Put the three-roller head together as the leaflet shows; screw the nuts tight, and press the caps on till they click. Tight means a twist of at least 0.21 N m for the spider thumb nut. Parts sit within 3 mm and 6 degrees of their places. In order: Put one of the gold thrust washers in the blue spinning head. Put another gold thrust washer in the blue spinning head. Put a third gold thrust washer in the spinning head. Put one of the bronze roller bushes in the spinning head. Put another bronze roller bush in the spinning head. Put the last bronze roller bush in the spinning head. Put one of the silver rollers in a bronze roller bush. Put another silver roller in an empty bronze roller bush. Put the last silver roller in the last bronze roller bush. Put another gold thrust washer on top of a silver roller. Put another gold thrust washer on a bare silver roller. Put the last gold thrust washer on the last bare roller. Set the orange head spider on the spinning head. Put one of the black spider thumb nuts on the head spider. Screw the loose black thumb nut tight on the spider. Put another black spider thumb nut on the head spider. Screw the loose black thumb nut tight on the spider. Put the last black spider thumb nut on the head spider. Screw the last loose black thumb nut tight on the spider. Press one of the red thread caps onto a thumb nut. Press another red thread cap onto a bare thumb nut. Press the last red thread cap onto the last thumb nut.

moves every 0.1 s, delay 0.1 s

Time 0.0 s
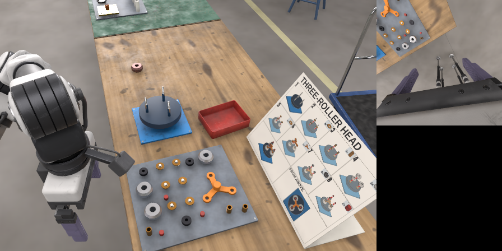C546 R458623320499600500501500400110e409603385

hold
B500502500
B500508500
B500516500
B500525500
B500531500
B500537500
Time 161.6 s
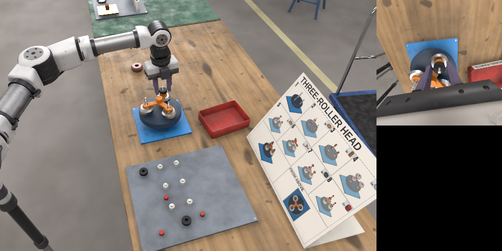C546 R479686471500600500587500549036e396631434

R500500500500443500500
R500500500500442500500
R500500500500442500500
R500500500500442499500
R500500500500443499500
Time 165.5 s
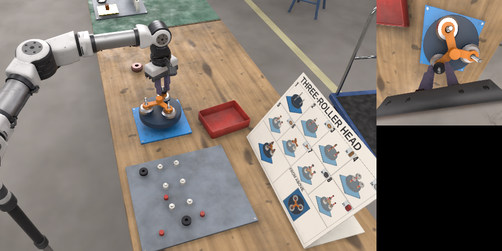C546 R479686471500600499420500441026e397625433

R500500501500561500500
R500500501500560500500
R500500501500558500500
R500500501501545500500
R500500501501531500500
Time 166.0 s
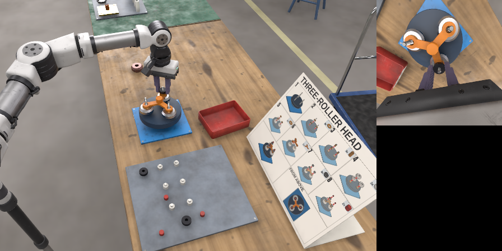C546 R479686471500600499407500537026e397627434

R500500501500522500500
R500500501500520500500
R500500501500520500500
R500500501500520500500
R500500501500520500500
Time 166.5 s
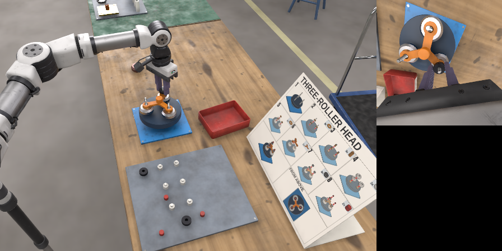C546 R479686471500600500429500570026e396628434

R500500501500519500504
R500500501500519500500
R500500501500520500500
R500500501500520499500
R500500501500522499500
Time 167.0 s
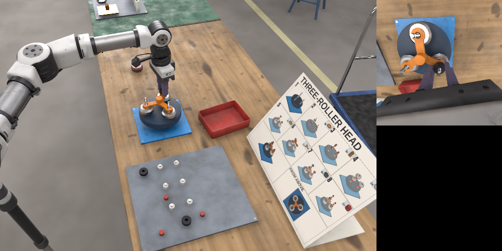C546 R479686471500600500457500590026e397628434

R500500501500535500500
R500500501501549500500
R500500501501558500500
R500500501501558500500
R500500501500545500500
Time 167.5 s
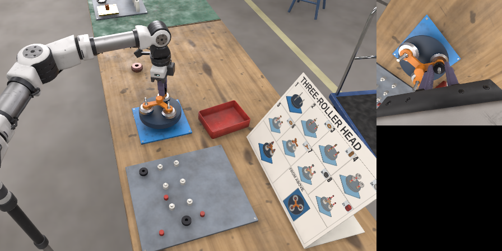C546 R479686471500600500529500596026e396629434

R500500501500531500500
R500500501500522500500
R500500501501520500500
R500500501501520500500
R500500501500522500500
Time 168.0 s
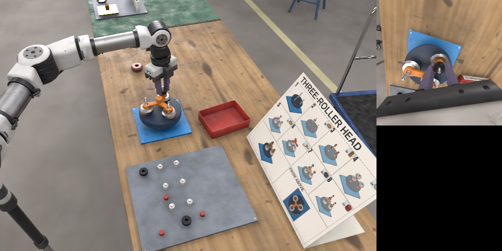C546 R479686471500600500571500570026e396630434

R500501501500535500500
R500501500500547500500
R500501500501543500500
R500501501501530500500
R500501501500522500500
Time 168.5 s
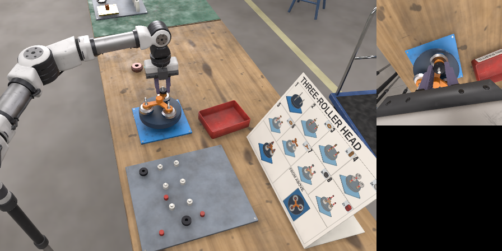C546 R479686471500600500599500516026e396631434

R500501501500520500500
R500501500500520500500
R500501500500522500500
R500501500500535500500
R500501501500547500500
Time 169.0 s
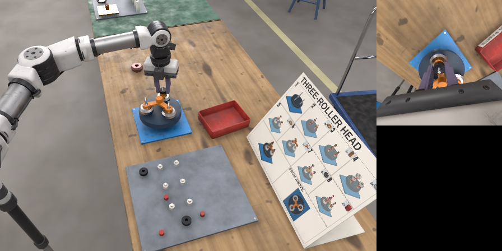C546 R479686471500600500598499478026e396631434

R500501501500543500500
R500501501501529500514
R500501500501514500509
R500500500500505500500
R500500500500501500500
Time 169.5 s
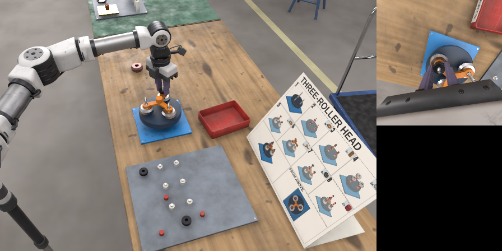C546 R479686471500600500573500432033e396631434

R500500500
hold
hold
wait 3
R500500500500478500500
R500500500500456500500e500502500
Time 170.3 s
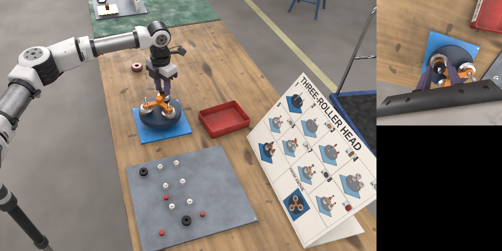C546 R479686471501600500573500431035e396631434

R500500500500444500500
R500500500499443500500
R500500500500442500500
R500500500500442500500
R500500500500443499500
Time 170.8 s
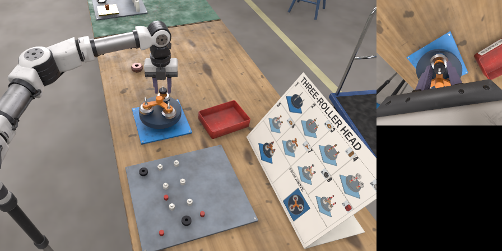C546 R479686471500600500599500512035e396631434

R500500500500443499500
R500500500500443500500
R500500500499442500500
R500500500500442500500
R500500500500442500500
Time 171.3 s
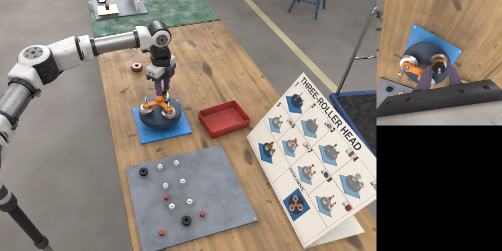C546 R479686471500600500545500589035e396630434

R500499500500443500500
R500500500500443499500
R500500500500443499500
R500500500500443500500
R500500500500443500500
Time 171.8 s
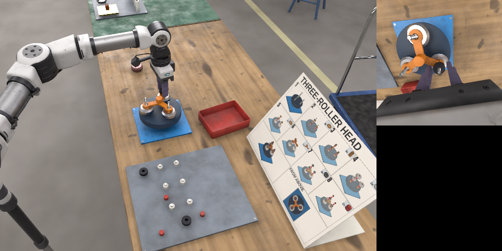C546 R479686471501600500450500587035e396629434

R500500500500442500500
R500500500500442500500
R500499500500442500500
R500500500500443500500
R500500500500443499500
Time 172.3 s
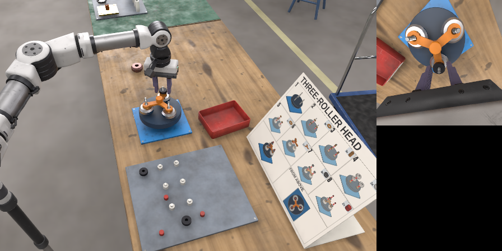C546 R479686471500600500400500505035e396627434

R500500500500443499500e501500501
R500500500500443500500
R500500500499443500500
R500500500499442500500
R500500500500442500500
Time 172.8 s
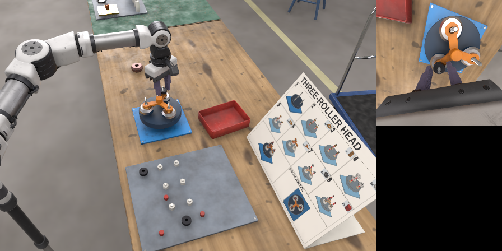C546 R479686471500600500440500420035e396625434

R501500500500446500500
R501500500500465500500
R500500500500485500500
hold
R500500500500500500484
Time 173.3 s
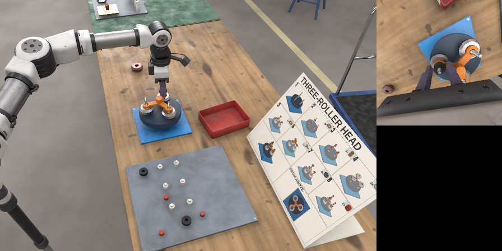C546 R479686471500600500508500400035e397623433

R500500500
hold
hold
hold
hold
hold
